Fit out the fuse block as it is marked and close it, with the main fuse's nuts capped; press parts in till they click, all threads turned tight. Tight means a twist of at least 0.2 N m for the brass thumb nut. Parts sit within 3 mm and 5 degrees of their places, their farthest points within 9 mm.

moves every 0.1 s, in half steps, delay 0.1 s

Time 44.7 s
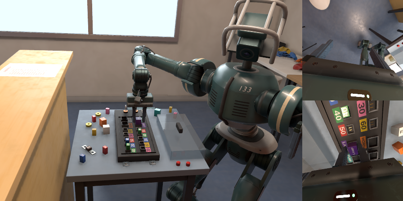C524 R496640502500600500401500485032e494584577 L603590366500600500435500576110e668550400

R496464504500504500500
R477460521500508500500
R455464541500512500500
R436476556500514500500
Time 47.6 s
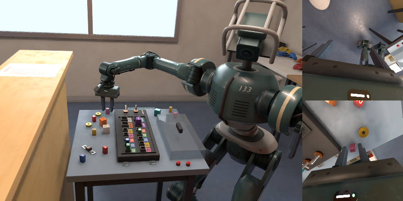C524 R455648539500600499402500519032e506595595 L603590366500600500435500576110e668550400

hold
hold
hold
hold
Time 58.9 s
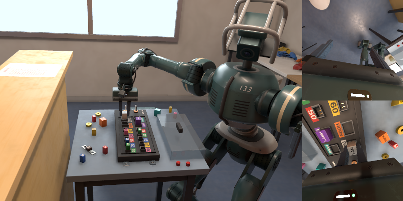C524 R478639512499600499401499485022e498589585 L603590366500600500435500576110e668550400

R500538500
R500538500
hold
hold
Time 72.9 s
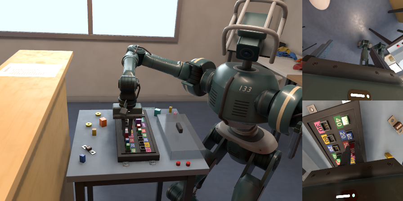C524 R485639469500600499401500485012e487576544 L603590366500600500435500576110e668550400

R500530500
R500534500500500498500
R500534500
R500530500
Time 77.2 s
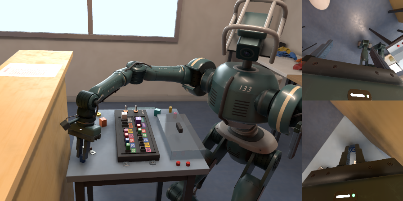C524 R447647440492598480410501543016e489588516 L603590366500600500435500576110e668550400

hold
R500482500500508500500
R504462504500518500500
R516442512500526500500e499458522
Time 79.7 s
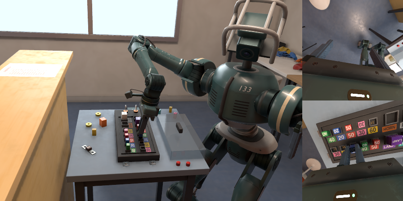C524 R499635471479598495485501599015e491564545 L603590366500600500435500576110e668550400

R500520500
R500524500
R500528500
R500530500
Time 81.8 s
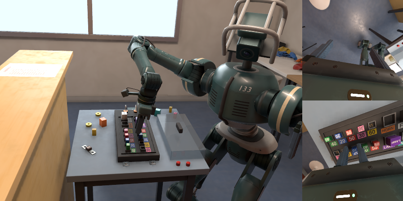C524 R496634471481598497491501600026e491565544 L603590366500600500435500576110e668550400

R423496482500532492500e497506480
R419500480498532492500e497508474
R421502480498532494500e497512470
R421504480498532494500
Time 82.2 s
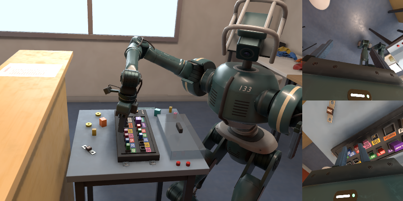C524 R478631466488599502518500598032e490566540 L603590366500600500435500576110e668550400

R421506480498534494500
R421510480498534494500
R423516480496532494500
R429522480496532494500
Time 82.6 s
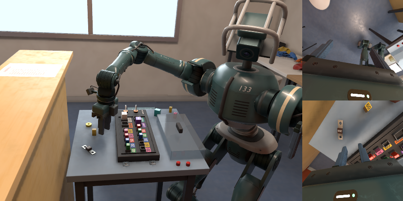C524 R461632462494600503542500591032e489570532 L603590366500600500435500576110e668550400

R442532484496532496500
R462536489496532496500
R480532495496524498500
R494522498496514500500
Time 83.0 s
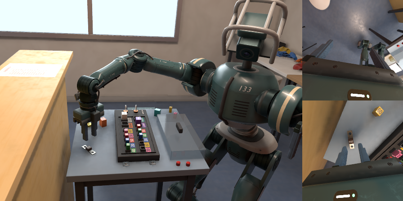C524 R450637459499600501559500581032e489577523 L603590366500600500435500576110e668550400

R500512498498506500500
hold
hold
hold
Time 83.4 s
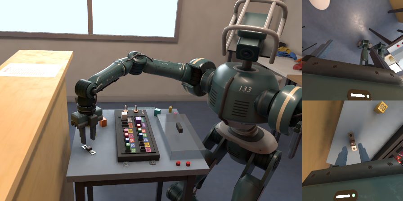C524 R449641458500600500567500574032e488579522 L603590366500600500435500576110e668550400

R498514500500510500500
R496528500500518500500
R496538500500514500500
R498534500
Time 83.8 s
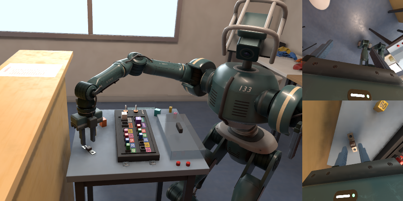C524 R448644458500600500571500570032e488580522 L603590366500600500435500576110e668550400

R500528500
R500520500
R500512500
R500506500
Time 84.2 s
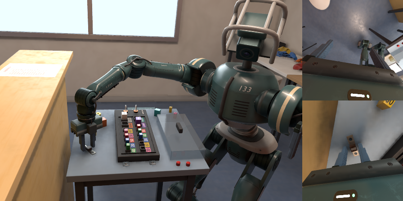C524 R448650458500600499573500569032e488583522 L603590366500600500435500576110e668550400

hold
R500500500500500500467
R500500500
hold
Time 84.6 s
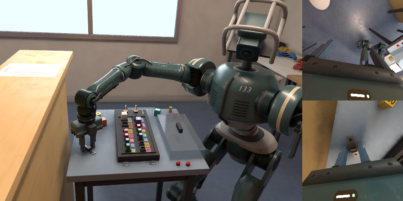C524 R448651458500600499573500569032e488583521 L603590366500600500435500576110e668550400

hold
hold
hold
hold
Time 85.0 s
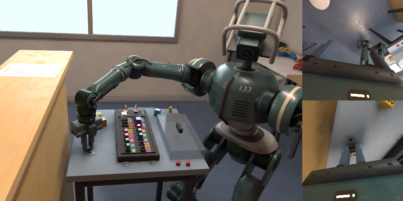C524 R448651458500600499573500569017e488583521 L603590366500600500435500576110e668550400

hold
R500480502500494500500
R502458504500486500500
R508436514500478500500
R515428530500474500500
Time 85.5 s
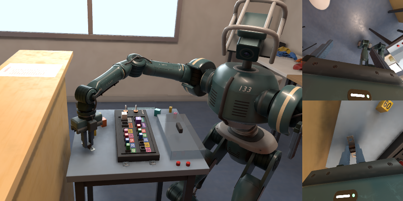C524 R448645459500600499568500573017e488581522 L603590366500600500435500576110e668550400

R524428553500474500500
R534438569500474498500e501458588
R540450581500472498500
R543462587500472498500
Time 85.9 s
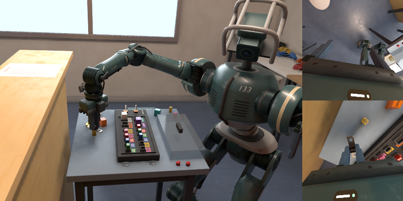C524 R454631470500600499553501585017e488573536 L603590366500600500435500576110e668550400

R545472591500472500500
R545480593500472500500
R545486593502472498500
R545490595502472498500
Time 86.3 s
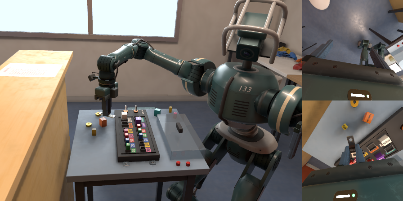C524 R463625490499600499534502594017e490571559 L603590366500600500435500576110e668550400

R547494595500472498500
R547496595500472498500e535536593
R545498593502474500500
R545502593502472500500
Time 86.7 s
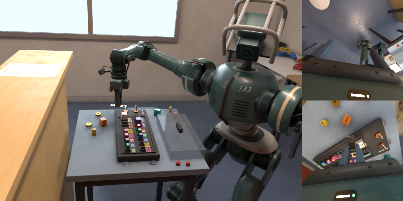C524 R473624510499600499514501599017e496578579 L603590366500600500435500576110e668550400

R545508595500472498500
R543514591500472498500
R536526571502474498500
R525536549502474500500
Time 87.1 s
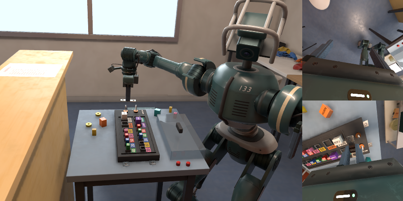C524 R481625527499600498497502600017e506593595 L603590366500600500435500576110e668550400

R511536526502484500500
R504528510
R500514500
R500506500
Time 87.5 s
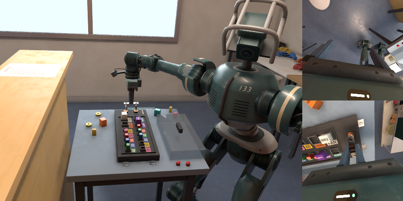C524 R484632533500600499485501599017e512600600 L603590366500600500435500576110e668550400

hold
R500500500
hold
R500502500
R498504502
R498508500
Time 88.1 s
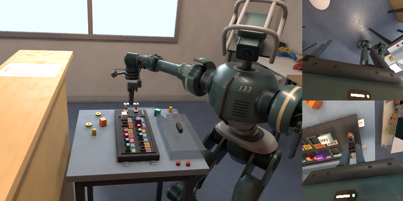C524 R484633533500600499485501599017e512600601 L603590366500600500435500576110e668550400

R500510500
R502512500
R502512500
R500512500
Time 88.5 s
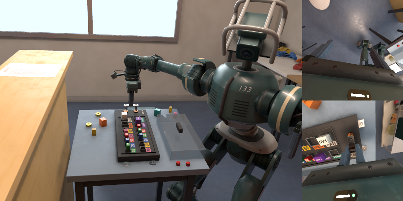C524 R484635534500600499485501599017e512601601 L603590366500600500435500576110e668550400

R500512500
R500512500
R500512500
R500512500
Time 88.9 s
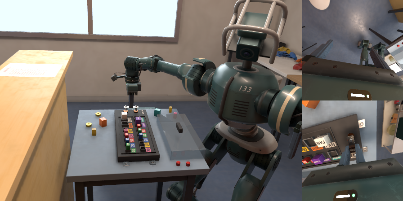C524 R484637534500600499485501599017e513601601 L603590366500600500435500576110e668550400

R500510500
R500510500
R500512500
R500512500
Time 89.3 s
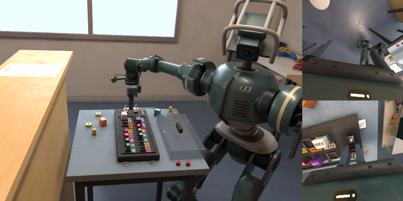C524 R484640533500600499485501599017e513602602 L603590366500600500435500576110e668550400

R500510500
R500506500
hold
hold
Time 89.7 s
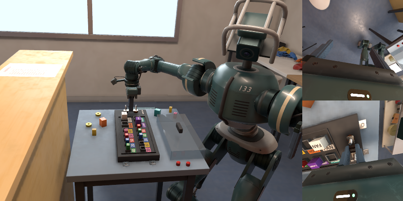C524 R484642534500600499485501599017e514602602 L603590366500600500435500576110e668550400

R500500500500500500510
hold
hold
hold
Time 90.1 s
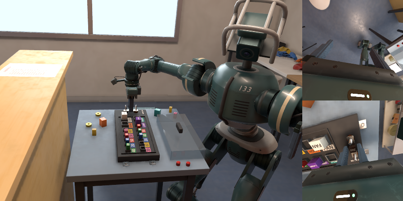C524 R484642534499600499485501599027e514602602 L603590366500600500435500576110e668550400

R500494500
R500478500
R494458500500496500500
R482442499500490500500
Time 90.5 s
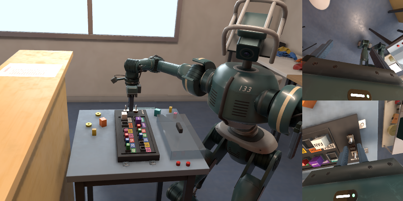C524 R484639534500600499485501599027e513602602 L603590366500600500435500576110e668550400

R460442499500482500513
R430462498500472500500
R406486495502466500500
R396502495502464500500
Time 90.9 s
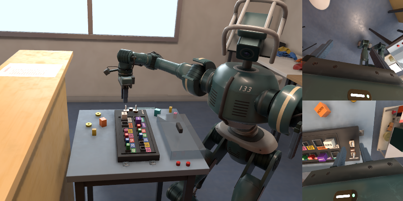C524 R473629533500600499470501595040e509597598 L603590366500600500435500576110e668550400

R394510495500464500500
R396520497500464500500
R406532497500466502500
R428544498500466502500e477478465
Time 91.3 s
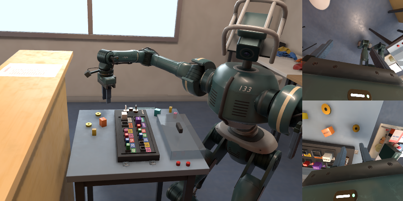C524 R455631532501600499449501586040e502589590 L603590366500600500435500576110e668550400

R454548499500468502500
R478538501500476502500
R494528502500486502500
hold
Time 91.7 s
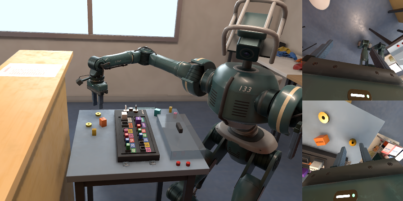C524 R444640532500600500431500572040e498586585 L603590366500600500435500576110e668550400

R500504500500498500500
hold
hold
R502514500
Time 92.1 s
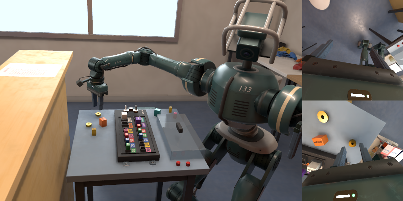C524 R444641532500600500429500571040e498587585 L603590366500600500435500576110e668550400

R502526500
R502532500
R500530500
R500526500
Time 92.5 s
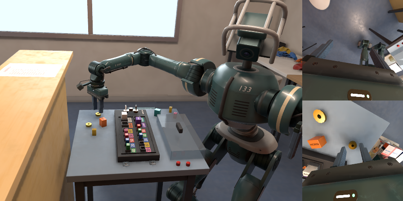C524 R444646532500600500430500571040e498588585 L603590366500600500435500576110e668550400

R500518500
R500510500
R500504500
hold
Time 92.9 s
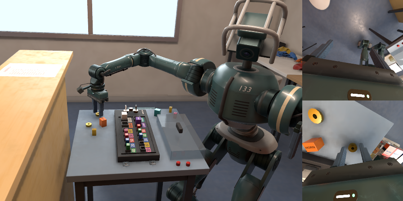C524 R444649532500600500430500571040e498588585 L603590366500600500435500576110e668550400

R500500500500500500460
hold
hold
hold
hold
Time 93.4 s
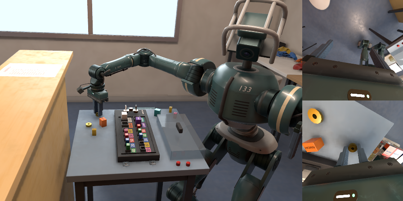C524 R444650532500600500430500571025e498588585 L603590366500600500435500576110e668550400

hold
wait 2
R500482500
R502460500
R512438500
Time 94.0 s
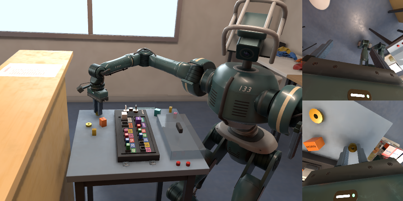C524 R444647532500600499430500571025e498588585 L603590366500600500435500576110e668550400

R526426501
R548426503
R566434504500500500500
R582448504
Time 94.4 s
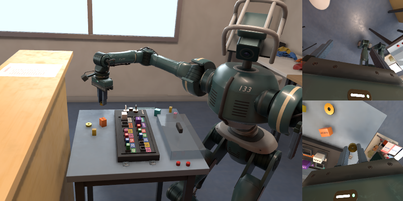C524 R451632532499600499430500571025e500588588 L603590366500600500435500576110e668550400

R592462505
R600476505
R602486505
R602494505
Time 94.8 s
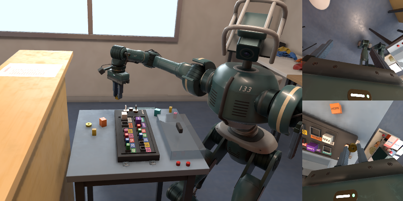C524 R470625533499600499430499571025e506593595 L603590366500600500435500576110e668550400

R600502505
R578518504
R554532502498500498500
R528534499e516524510
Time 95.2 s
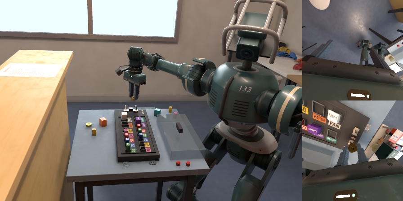C524 R489627534499600500430500571025e512599601 L603590366500600500435500576110e668550400

R510528498e508516504
Re502508500
R500506500
hold
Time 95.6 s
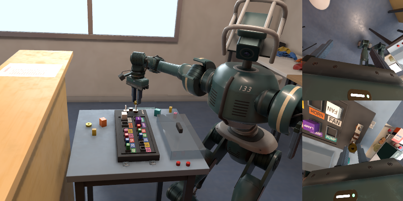C524 R491632534500600499430500571025e514603602 L603590366500600500435500576110e668550400

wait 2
R498502500
R498504502502500500500
R500508502
R500510500
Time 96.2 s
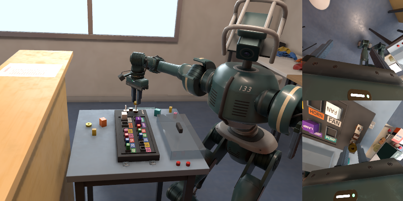C524 R491632534500600499430500571025e514603602 L603590366500600500435500576110e668550400

R500512500
R500512500
R500512500
R500512500
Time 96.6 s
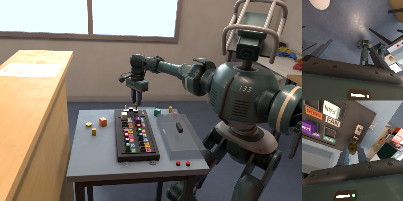C524 R490635535500600500430500571025e515603602 L603590366500600500435500576110e668550400

R500512500
R500510500
R500510500
R500512500
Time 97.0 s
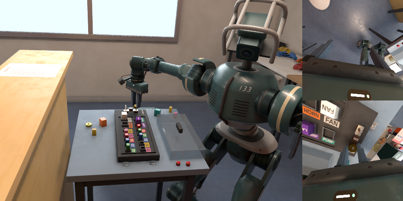C524 R490637535500600500430500571025e515604603 L603590366500600500435500576110e668550400

hold
hold
R500502500
R500502500500508500500
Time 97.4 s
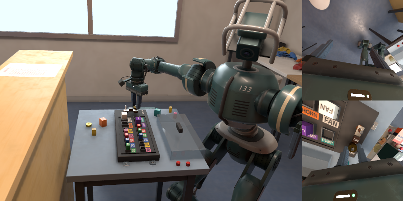C524 R490639535500600500430500571025e516604603 L603590366500600500435500576110e668550400

R500502500500544500500
R500502500500586500500
R500502500500608500500e500502500
R500502498500612500500
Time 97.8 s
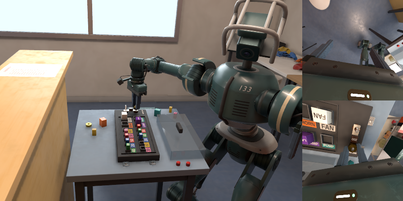C524 R490639535500600500454500589025e516604603 L603590366500600500435500576110e668550400

R500502498500612500500
R500504498498612500500
R500504498498612500500e502504500
R500504498500612500500
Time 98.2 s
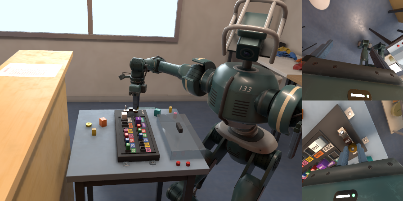C524 R490639535500600500522500598025e516603603 L603590366500600500435500576110e668550400

R500502498500612500500
R500504498498612500500e502504500
R500504498498610500500
R500504498498606500500
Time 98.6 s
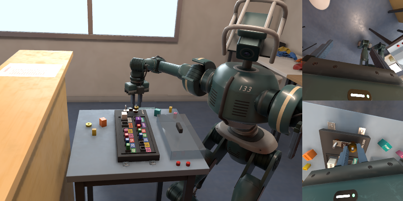C524 R491639535500600500590500543025e516604603 L603590366500600500435500576110e668550400

R500502496500570500500
hold
R500502496498504500500
hold
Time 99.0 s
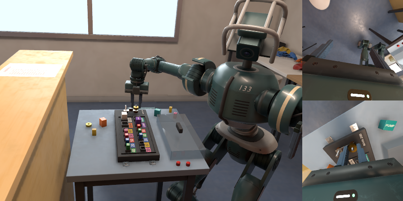C524 R491639535500600501600500494025e516603603 L603590366500600500435500576110e668550400

hold
R500500500500500500500
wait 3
R500500500500500500510
R500500500500500500506
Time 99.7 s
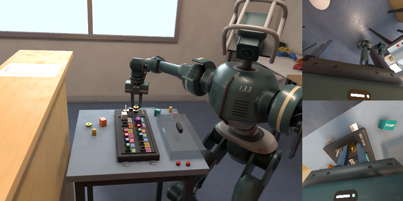C524 R491639535500600500600500494025e516603603 L603590366500600500435500576110e668550400

hold
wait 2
R500494500
R500486498498496500484
R500488498498462500500
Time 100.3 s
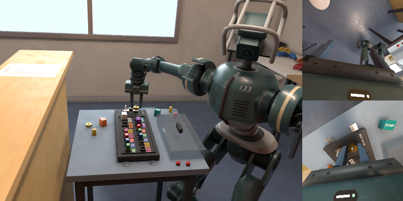C524 R491638535500600500600500494031e516603603 L603590366500600500435500576110e668550400

R500494500500418500500
R500500500500392500500
R500500500500386500500e500504500
R500500500500386502500
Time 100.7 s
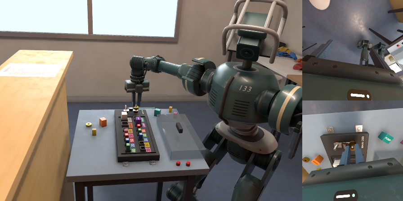C524 R491637535500600499591500542015e516602603 L603590366500600500435500576110e668550400

R500500500500384502500
R500500500500384500500
R500500500500384500500e500504500
R500500500500384500500
